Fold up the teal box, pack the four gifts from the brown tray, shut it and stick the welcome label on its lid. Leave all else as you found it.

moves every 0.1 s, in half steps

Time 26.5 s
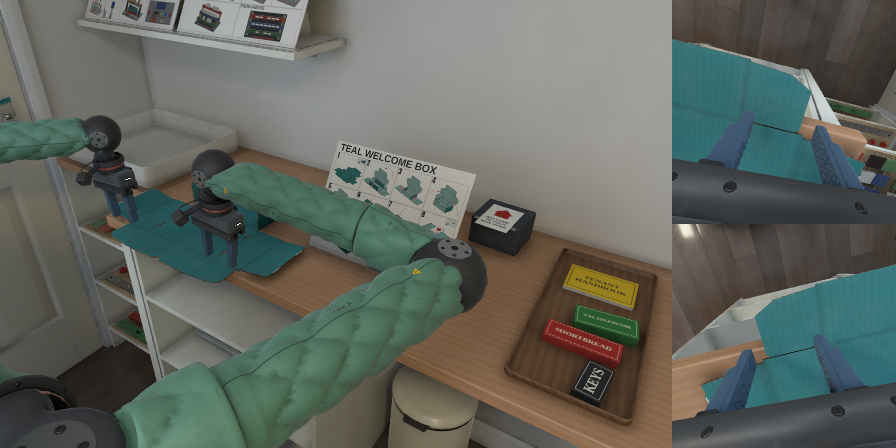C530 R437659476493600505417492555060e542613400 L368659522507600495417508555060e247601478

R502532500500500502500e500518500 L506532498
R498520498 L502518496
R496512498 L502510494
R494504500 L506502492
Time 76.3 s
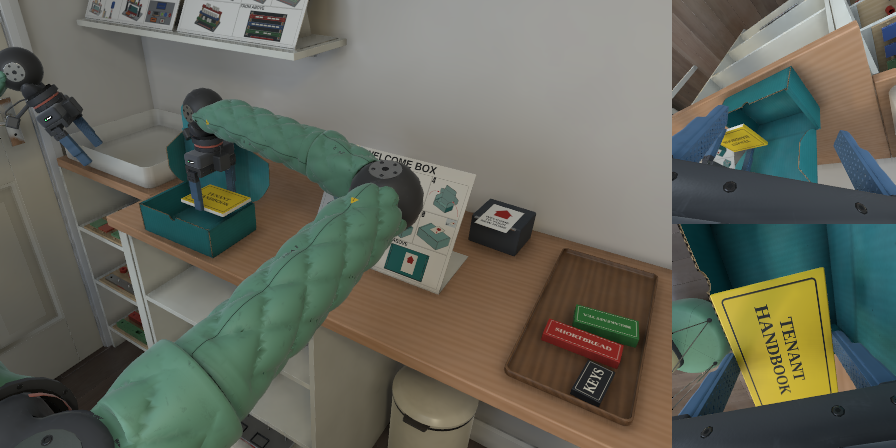C530 R427637511500600500555500584094e516588421 L362611517546588508479502598110e229603460

R423554558
R454586536
R482584516
R498562504
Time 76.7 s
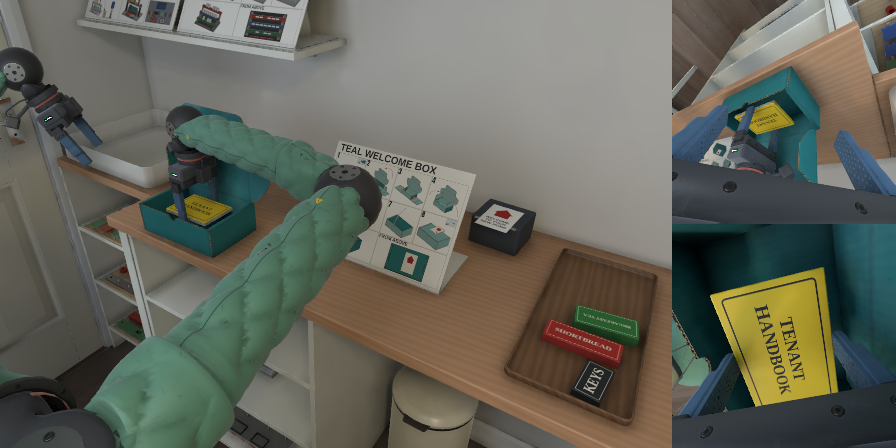C530 R416652521500600500555500584094e505596430 L362611517546588508480502598110e230603460

R502548496
R502546496
R500538497
R500530497
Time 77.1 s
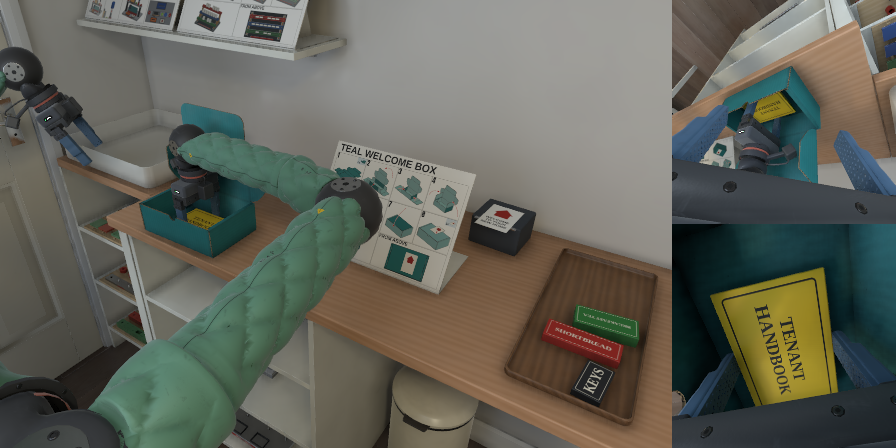C530 R416662521500600500554500584094e505601430 L361611517546588508479502598110e229603460

R500514497
hold
hold
hold
R502498499500500500510
